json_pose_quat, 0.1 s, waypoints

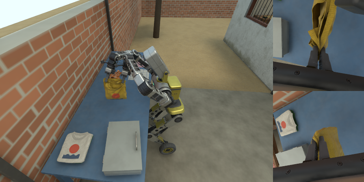R 533 15 318, 40 24 -88, -20 -92 -34, 6. L 394 46 316, 29 7 -96, -21 -97 -14, 6. Base. Camera 376 1002 1013, -8 -76 -65, -99 11 -1
{"right": {"position": [0.533, 0.015, 0.318], "rotation": [0.153, -0.961, 0.135, -0.189], "gripper": 0.006}, "left": {"position": [0.394, 0.046, 0.316], "rotation": [0.054, -0.982, 0.116, -0.139], "gripper": 0.006}, "base": [0.000, 0.000, 0.000]}

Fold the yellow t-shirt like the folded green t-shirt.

{"right": {"position": [0.576, 0.000, 0.352], "rotation": [0.237, -0.930, 0.148, -0.240], "gripper": 0.004}, "left": {"position": [0.438, 0.028, 0.353], "rotation": [0.096, -0.972, 0.110, -0.184], "gripper": 0.004}}
